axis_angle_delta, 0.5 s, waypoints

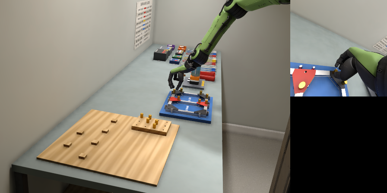R 52 -692 69, 1 -5 -100, 8 -100 5, 15, tips 15 31 124, 24 62 125, 6 62 125, -10 41 66. Base. Camera 1280 227 592, -69 -63 -36, -70 72 7

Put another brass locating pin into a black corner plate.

position: 18.0 5.0 1.7; rotation: -0.91 -0.36 -0.19 9.2; gripper: 1.5; thumb: -0.1 0.0 0.0; index: 0.0 0.0 0.0; middle: 0.0 0.0 0.0; ring: 0.0 0.0 -0.1
